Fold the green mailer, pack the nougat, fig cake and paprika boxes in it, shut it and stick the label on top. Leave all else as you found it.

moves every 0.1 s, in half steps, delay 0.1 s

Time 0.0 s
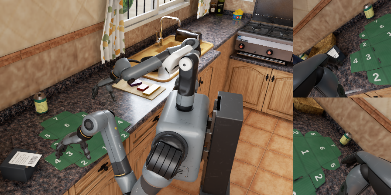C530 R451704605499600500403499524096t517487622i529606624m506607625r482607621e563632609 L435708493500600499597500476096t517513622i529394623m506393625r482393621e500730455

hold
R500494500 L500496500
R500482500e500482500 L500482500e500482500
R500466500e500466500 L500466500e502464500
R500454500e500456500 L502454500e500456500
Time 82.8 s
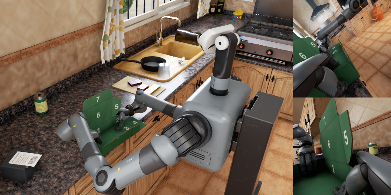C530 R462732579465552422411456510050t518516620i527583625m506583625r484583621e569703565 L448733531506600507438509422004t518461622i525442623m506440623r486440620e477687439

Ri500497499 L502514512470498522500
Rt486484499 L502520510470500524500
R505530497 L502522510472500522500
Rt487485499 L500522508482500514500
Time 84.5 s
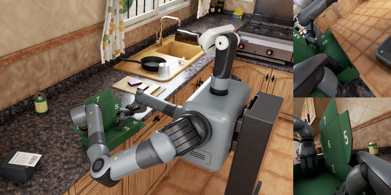C530 R463732579466552422411456510050t518517620i527583624m506583625r484583621e570703565 L447730533490598486441482421021t518472623i525434623m506434623r486435620e474682444

Rt486483499 L490440520496496501500i500497501r500496501
Rt486482499 L506450527478498515500m500499501
Rt486484499 L520478537471500520500
R505530495t486485498i499496500 L521504534475500517500
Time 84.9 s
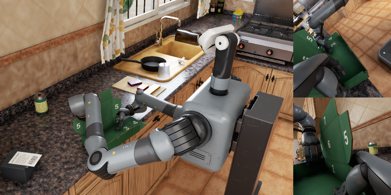C530 R463732579465552422411456510050t518516621i527583625m506583625r484583621e570703565 L448720538481594473445467423028t517475624i526431624m506431624r485431621e471677452

L512518520486500511500
L502526508
Ri499497500 L498528502498500500500
Rt486483499i499496499 L496534501
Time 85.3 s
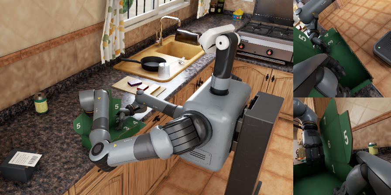C530 R463732579465552422411455510050t518517620i527584625m506583625r484583621e570703565 L450722540477592469446461425032t516480624i526431624m506431625r485431621e472676456

Rt487484499i499496499 L494540499t500496500
Rt486482499 L493544497t500493499
Rt487484499i499495499 L495546497t500490499
Rt487483499 L493544497t501487499
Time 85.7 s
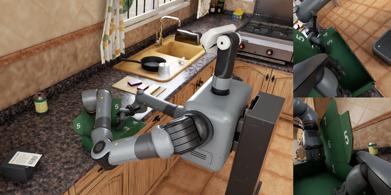C530 R463732579465552422411455510050t518518620i527584625m506583625r484583621e569703565 L451723542475591467447459425038t516486624i526431624m506431625r485431621e472676458

Rt487484499i499494500 Lt501483499
Rt487482499 L488540492t502480498
Rt487483499 Lt502477498
Rt488484499i499493500 Lt502475497
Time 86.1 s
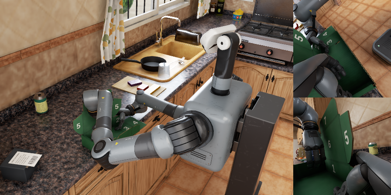C530 R463732579465552422411455510050t518518620i527584625m506583625r484583621e569703565 L451723542475591467448458426040t516487624i526431624m506431625r485431621e472676459

Lt502473497
Rt488481499i499494500m500502500r500502500 Lt503472496
R496522499502498498500i499495500 L491534494t503470495
R488510500501498496500 L491524494t503469494
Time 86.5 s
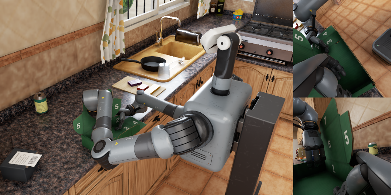C530 R462731579466553422410457510052t517515621i527582625m506585625r484585621e569703565 L451722541475591466448458426035t516483625i526431624m506431625r485431621e472676458

R485502505499502494500 L491520496t503469493
R490496510498506492500t498493502m500499500r500495500 Lt503470493
R509502525498512488500t502504503m500498500r500500501
R533514540494522481500t505512503i500497500m500496500r500500501 L501526504t503473492
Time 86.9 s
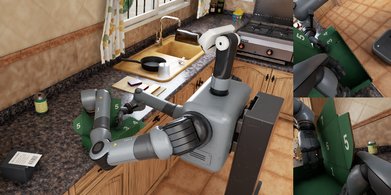C530 R461730581466554423409462514059t513506622i527580625m506584625r484583621e571703565 L449722540476591467448459425028t517476624i526431624m506431625r485431621e472676457

R542514545497528476500t504516501i500495500m500495500r500502500 L503508505508500488500t503475492i500499500
R539506543505528474500t502514499i500495499m500496499 L508478509511498482500t503474492i500501500
R530484539512522477500t501507499i500498499 L511468512515496474500t502489496i500499500m500499500r500499500
R523462534518514478500t501500500i500501500r500497500 L510470510518492470500t498513504i500501500m500501500r500501500
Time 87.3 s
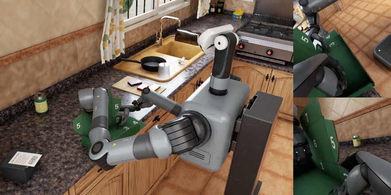C530 R470730591461563432408478532037t517523623i526574624m506579624r484584621e583707564 L451718543487595472445469423005t520453617i526431624m506431625r485431621e471676457

R512438528522500479500t500489501i501508501m500504501r500499500 L512504508514492471500t497522506i500498500m500499500r500498500
R495420524525488481500t500491501i500505501m500502501r500497500 L510538508510494478500t498520505m500499500
R482406520525482485500t499490500i501506500m500503500r500501500 L504564509507496486500
R475398509524482485500t500493500i500505500m500504500r500503500 L500576508
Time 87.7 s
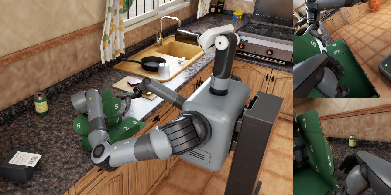C530 R470714596474578444404485524051t517514624i527581625m506582625r484582621e581700575 L454724545504598480445485418029t517475623i526430624m506430625r485429621e474679458

R473394497520484488500 L501566506
R474390491518484490500 L502544502
R482418491513488493500 L502530500
R493464495 L500526498
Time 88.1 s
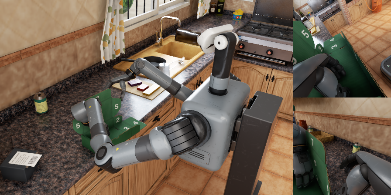C530 R465692595486587453401490511060t517509624i527585625m506585625r484585621e571689584 L454734546504598481445486418030t517477624i526429624m506431624r485430620e476682459

R498498500500500498500 L499528496m500498501
L497526496
Lm500495503r500497502
Lm500494503r500496502
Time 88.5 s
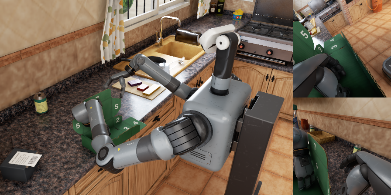C530 R466692595487587453401491511060t517509624i527585625m506585625r484585621e571689584 L455734547504598483445488418028t517477624i526431624m506433622r486432620e477682459

Li500498501m500493504r500495502
Lm500492504r500494502
R497504505 Li500498501m500491504
R493506507 Li500497501m500491504r499493503
Lm500490504
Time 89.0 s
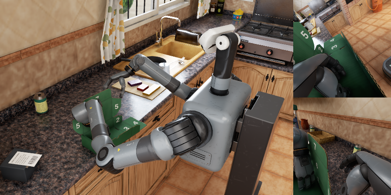C530 R466692595487587453401491511060t517509624i527585625m506585625r484585621e571689585 L455734546504598483445488418029t517477624i526430624m506433623r485432620e477682459

R493506504 Lm500490504
L497526496m500489504r499493502
Lm500489504r499492502
R495506503500500500500t500502500i500499500m500498500r500499500 Lm500488505
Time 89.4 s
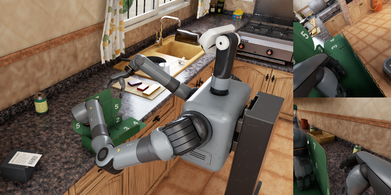C530 R465692595487587453401491511060t517509624i527585625m506585625r484585621e571689584 L454734546503599483445488418029t517477624i526430625m506432623r485431621e477682459

R498518492501498506500t500504500m500499500r500498500 Li500497501
R501534475505494513500t500501500r500499500 Lm500487505r499491502
R504544469505488515500t500502500r500495500 Lm500486505
R500540469503484516500t501512500i500494500m500497500r500495500
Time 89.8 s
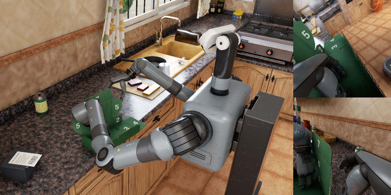C530 R467698590482587455402482504060t516508624i527584625m506584625r484582621e575694581 L454734546503598483445488417030t517477624i526430625m506432624r485430621e476682459

R494528483503476514500t502522497i499489499m500494499 Li500497500m500485505r499491502
R489516496500466510500t503534494i499483498m500491498
R481508506499462504500 L498528498m500484505
R473506509498462502500t502523496i499491499m500498500 L498528498493500497500
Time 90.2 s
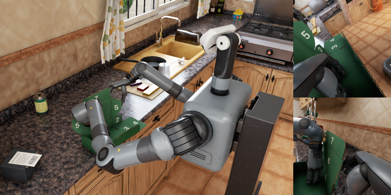C530 R467700589487587452404476484047t517514624i526578625m506576623r485579621e572692582 L454734546503598483445487417030t517477624i526428625m506432624r485430621e476682459

R469506508498460502500t501514498i500496500m500503501 L497528496i500499500m500483505
R467506509498460502500t501506499i500501500m500506501
R465506511498462502500t500501500i500504500m500506501 Lm500482505r499491502
R464508513496464503500t500505500i500499500m500499501
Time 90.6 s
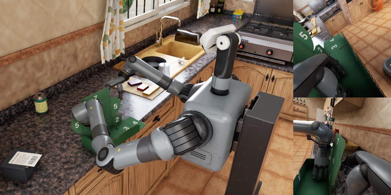C530 R463700591501587450413476457045t517518623i526579625m506581624r485579621e557680585 L454734546503599483445488417031t517477624i526428625m506431624r485429621e476682458

R469506518496470503500t499497500i500501500m500498500 Li500501500m500482505
R475506519499478504500i500499500m500498500 Lm500482505
R489504515500498500500 L500528500i500502500
R501504506503522495500t500499500 Lr499493501
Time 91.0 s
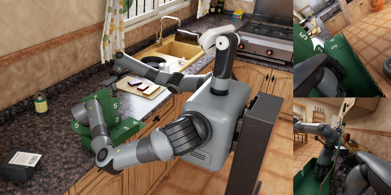C530 R458700593506586449419474447047t517515623i526579625m506579624r485579621e545668585 L454734546503599483445488417031t517477624i526429625m506430624r485428621e476682458

R511504502505536493500 Lr499494501
R514504499503540493500t500499500i500501500m500501500r500501500
R510504500501538494500 Lm500482505
R506504499500538492500t500498500i500502500m500502500r500502500 Lm500481505
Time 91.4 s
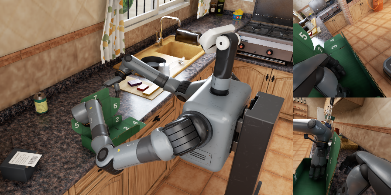C530 R461700592497587451407479469049t517515623i527579625m506580624r484580621e560682585 L454734546503599483445488417030t517477624i526430625m506431624r485428621e476682458

R504504497500538492500 Lr500494502
R504504497500536492500 Lm500480505r500495502
R500504500501524496500t501499500
R496506503500510498500
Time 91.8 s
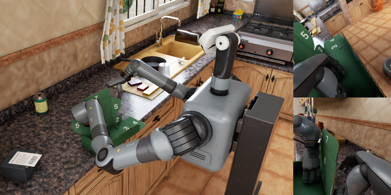C530 R463699591489588454402483492052t516513623i527581625m506581624r484581621e569689584 L454734546503599483445488417030t517477624i526430625m506431624r485428621e476682458

Rt501499501 Lm500479505r500495501
R493506504 L500528498
R495504505t501498501i500502500m500502500r500502500
R504502520500504500500t501497500 Lm500478505r500496501
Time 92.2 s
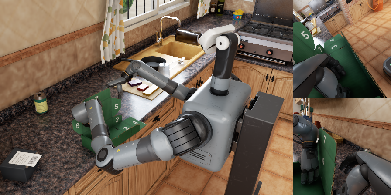C530 R463700591489588454402484493053t516512624i527581625m506581624r484582621e569689584 L454734546503599483445488417030t517477624i526430625m506430624r485428621e476682458

R515496536500510498500i500502500
R527496531500516498500t501495500i500503500m500503500r500503500
R534498518500522500500t500498500r500502500 Lr500497501
R536504495500526500500t500497500i500504500m500504500r500504500 L500528498m500477505
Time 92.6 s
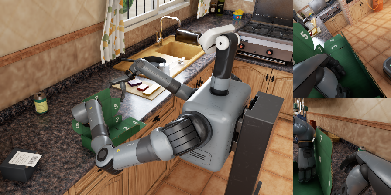C530 R468698596484588456401484505060t517508624i527584625m506585624r484585621e576691584 L454734546503599483445488417030t517477624i526430625m506430624r485428621e476682458

R533506479500528500500
R509510474498522502500
R480510473499514506500 Lr500498501
R464512475502510508500 Lm500477505
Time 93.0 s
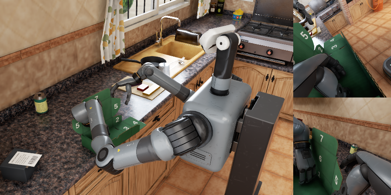C530 R471699590474587459404481521064t517506624i527587625m506587624r484587621e584697579 L454734546503599483445488417030t517477624i526430625m506430624r485428621e476682458

R460512475502510508500 Lm500476505
R473510485501508504500
R487506496 Lr500499501
hold
